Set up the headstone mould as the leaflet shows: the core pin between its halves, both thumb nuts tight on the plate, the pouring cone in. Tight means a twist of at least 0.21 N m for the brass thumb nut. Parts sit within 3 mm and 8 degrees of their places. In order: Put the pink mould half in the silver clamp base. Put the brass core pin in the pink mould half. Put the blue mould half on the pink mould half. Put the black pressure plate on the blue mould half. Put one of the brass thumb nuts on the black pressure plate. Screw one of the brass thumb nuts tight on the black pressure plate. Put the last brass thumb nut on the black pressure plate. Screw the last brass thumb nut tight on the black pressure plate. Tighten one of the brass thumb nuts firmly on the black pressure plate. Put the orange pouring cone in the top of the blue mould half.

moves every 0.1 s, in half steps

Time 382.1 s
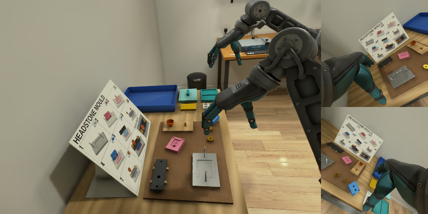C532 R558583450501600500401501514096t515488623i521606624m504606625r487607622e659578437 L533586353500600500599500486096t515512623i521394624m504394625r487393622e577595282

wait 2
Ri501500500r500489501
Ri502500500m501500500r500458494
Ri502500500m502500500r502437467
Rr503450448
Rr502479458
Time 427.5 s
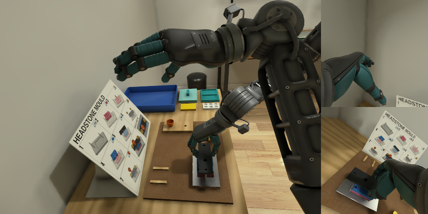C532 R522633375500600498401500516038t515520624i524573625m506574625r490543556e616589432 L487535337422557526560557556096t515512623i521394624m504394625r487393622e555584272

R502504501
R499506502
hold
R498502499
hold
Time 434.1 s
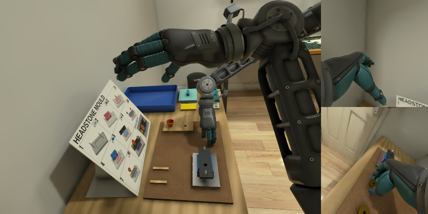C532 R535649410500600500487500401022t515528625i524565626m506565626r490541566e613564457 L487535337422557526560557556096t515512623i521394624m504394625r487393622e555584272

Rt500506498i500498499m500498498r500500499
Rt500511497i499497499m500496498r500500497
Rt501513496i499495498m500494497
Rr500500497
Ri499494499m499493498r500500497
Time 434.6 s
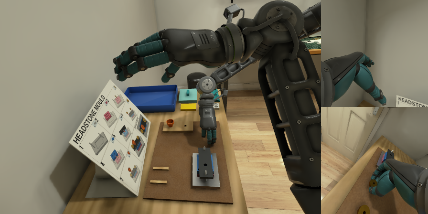C532 R535649410500600500487500401020t515530624i524565625m507565625r490541563e613564457 L487535337422557526560557556096t515512623i521394624m504394625r487393622e555584272

Rt501512497i499494499r500500497
Rr500500497
R500498500
R500486500r500501497
R500468500500498500500
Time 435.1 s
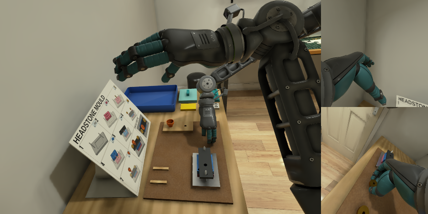C532 R535647410500600500487500401020t515529624i523565626m506565626r490541558e613563457 L487535337422557526560557556096t515512623i521394624m504394625r487393622e555584272

R499446502500488500500
R497430497500476500500r500501498
R494418482500452500500
R490416463500430500500
R480440434500414500500
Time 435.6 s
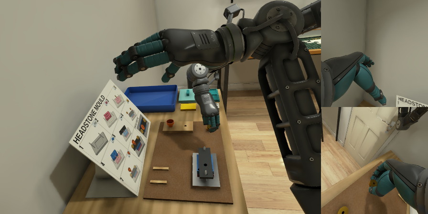C532 R534630407499600500520500402020t515529624i523565626m506565626r490542556e607560458 L487535337422557526560557556096t515512623i521394624m504394625r487393622e555584272

R474472416501408498500e388530440
R473494404500406497500e381528423
R472498406501406498500e386520412
R471500405501408498500e391510403
R470500402500408500500e391484403
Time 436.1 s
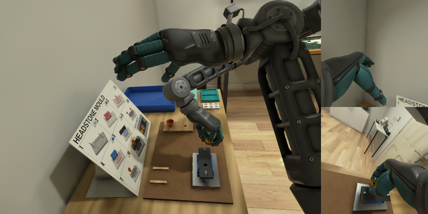C532 R526626380500600500591500459020t515529624i523565625m506565626r490542556e578566437 L487535337422557526560557556096t515512623i521394624m504394625r487393622e555583272

R470500399500416500500e394460405
R472500403502428501500e405452404
R476504420502450501500e435468416
R483508439500472500500
R491514464500488500500
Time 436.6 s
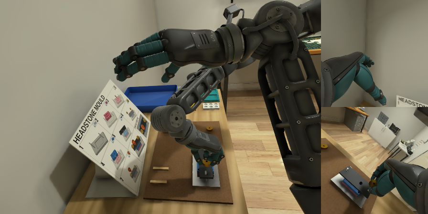C532 R520627359500600500600500507020t515529624i523565626m506565626r490542556e557558414 L487535337422557526560557556096t515512623i521394624m504394625r487393622e555584272

R496516481
R498512493
R498506499t500512497r500501500
hold
hold
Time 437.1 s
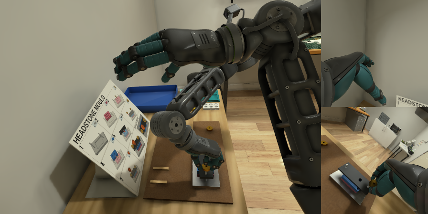C532 R519629358500600500600500507020t515529624i523565625m506565626r490543556e557559411 L487535337422557526560557556096t515512623i521394624m504394625r487393622e555584272

hold
R500504503
R499510504
R497512503
R499510502
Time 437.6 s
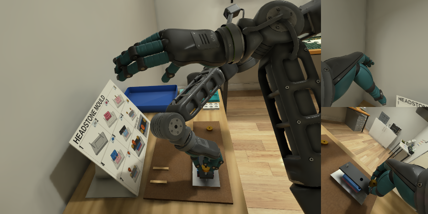C532 R519631358500600500600500507020t515529624i523565625m506565626r490543556e557559410 L487535337422557526560557556096t515512623i521394624m504394625r487393622e555584272

R499508502
R500506503
R500502500
R498502499
R500502497
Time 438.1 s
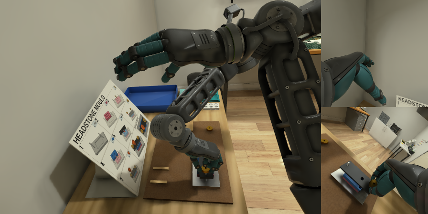C532 R519632358500600500600500507020t515529624i523565625m506565626r490543556e557560410 L487535337422557526560557556096t515512623i521394624m504394625r487393622e555584272

hold
R503500500
R502502501
hold
R500504500
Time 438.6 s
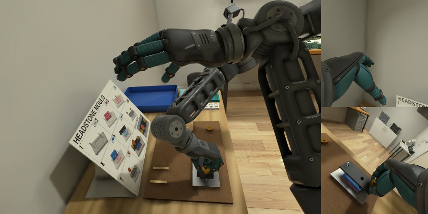C532 R519633358500600500600500507020t515529625i523565625m506565626r490543556e557560410 L487535337422557526560557556096t515512623i521394624m504394625r487393622e555584272

hold
hold
hold
R499504502
R499510502
R500512500
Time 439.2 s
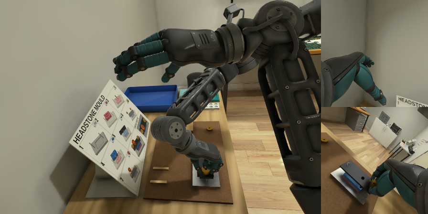C532 R519634358500600500600500507020t515529625i523565625m506565626r490543556e557561409 L487535337422557526560557556096t515512623i521394624m504394625r487393622e555584272

R500508500
R500504500
hold
hold
R500502500500516500500t501513496i499493498m500493497
R497500500500536500500
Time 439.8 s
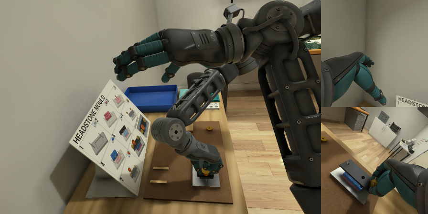C532 R519635358500600500600500503020t515529625i523564625m506564625r490543556e558561409 L487535337422557526560557556096t515512623i521394624m504394625r487393622e555584272

R499500502500564500500
R499500502500590500500e533516557
R499500502499602502500
R499500502499606502500
R499500502499606502500
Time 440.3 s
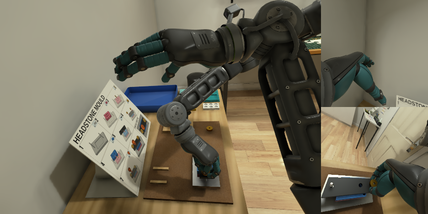C532 R519635358500600501573501431020t514530624i523564625m506565625r490543556e567566424 L487535337422557527561557556096t515512623i521394624m504394625r487393622e555584272

R499500502499606502500e567512575
R499500502499606502500
R499500502499604502500
R499500502499598502500
R499500502499592502500e558512536
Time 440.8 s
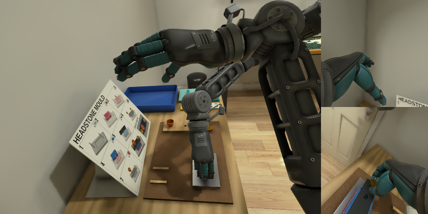C532 R520635358501600501487501401020t515530624i524564625m506565625r490543556e585568441 L487535337422557527561557556096t515512623i521394624m504394625r487393622e555583272

R500500503499588502500
R500500503499584502500
R499500502499584502500
R500500500502588501500
R500500500502594501500t502511497
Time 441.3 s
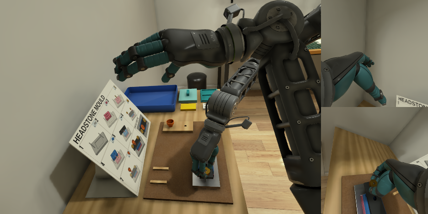C532 R520635358500600500425500433020t515530624i524564625m506565625r490543556e597576442 L487535337422557526561557556096t515512623i521394624m504394625r487393622e555584272

R500500500500600500500t502512497
R500500500500604500500
R500500500502606501500
R500500500502606501500
R500500500502604501500
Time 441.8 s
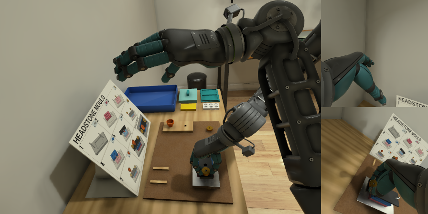C532 R520635358500600499405501530020t516529624i524564625m506564625r490543556e604594420 L487535337422557526560557556096t515512623i521394624m504394625r487393622e555584272

R498500499503602500500
R498500499503590500500t501511497i499494498m500494498e477518397
R500500500501574498500t500510498i499496499m500495499
R500500500500544500500t501511497i499495498m500495498
Rt501510498i499496499
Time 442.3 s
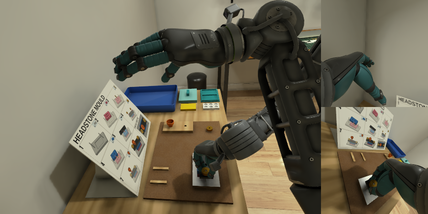C532 R520635358500600499449501586020t515529625i523564625m506564626r490543556e601599397 L487535337422557526560557556096t515512623i521394624m504394625r487393622e555583272

hold
Rt501510498
hold
hold
R500500500501496498500t501505499i500497499m500497499
R500498500501490498500t500501500i500499500m500499500
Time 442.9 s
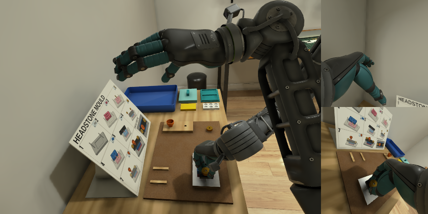C532 R520635358500600500448500586020t515529625i523564625m506565625r490543556e600599397 L487535337422557526560557556096t515512623i521394624m504394625r487393622e555584272

R502498501500476500500t500498500i500502500m500502500
R502500501499458502500t500496500i500504500m500504500
R502500501500430500500t500496500i500504500m500505500e513488581
R502500501500408500500t500496500m500503500
R500500503500396500500t500498500r500498504
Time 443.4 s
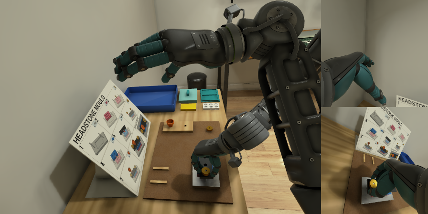C532 R520635358500600500414500550030t515524625i524569625m506570626r490543556e603596413 L487535337422557526560557556096t515512623i521394624m504394625r487393622e555584272

R500500500500394500500r500497506e505452612
R500500500498394499500t500501500r500497507
R499498502498396499500i500501500r500499506
R500498503497398500500
R499498502497400500500r500500502
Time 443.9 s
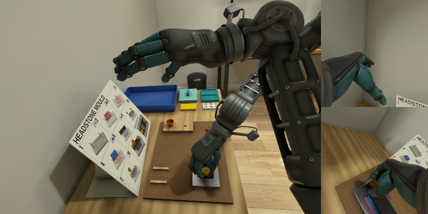C532 R520635358500600501409501458031t515524625i524570625m506570625r490540565e601582438 L487535337422557526560557556096t515512623i521394624m504394625r487393622e555584272

R497498503498406499500r500500501
R496498502498412499500
R497500500498416499500e442446513
R497500500498416499500
R494498500498416499500
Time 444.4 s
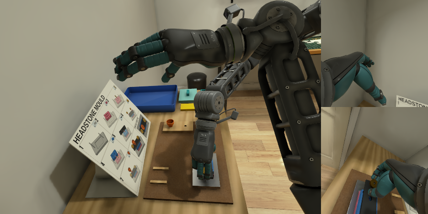C532 R520636359500600501469501405031t515524625i524570625m506570625r490540566e587567444 L487535337422557526560557556096t515512623i521394624m504394625r487393622e555584272

R497498497498408499500
R498500499498400499500
R498498499500396500500
R498498499500396500500
R498500499501394498500
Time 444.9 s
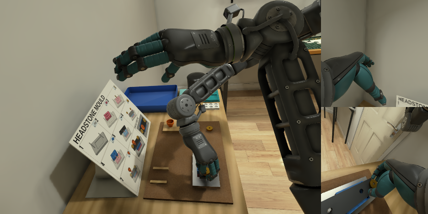C532 R520635358499600499555500417031t515524625i524570625m506569625r490540566e571566430 L487535337422557526560557556096t515512623i521394624m504394625r487393622e555584272

R498500499501394498500e431476418
R498500499503394500500e435466422
R498500499504398501500
R498500499503416500500
R500500500503440500500
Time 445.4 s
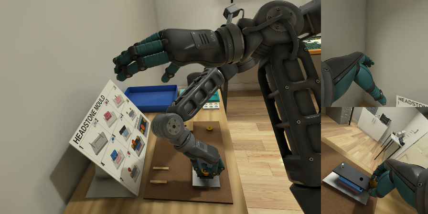C532 R519635358500600499600500493031t515524625i524570625m506570625r490540566e558560411 L487535337422557526560557556096t515512623i521394624m504394625r487393622e555584272

R500500503502468501500
R500500500502488501500
hold
hold
hold
Rt500507499i500495500m500495500
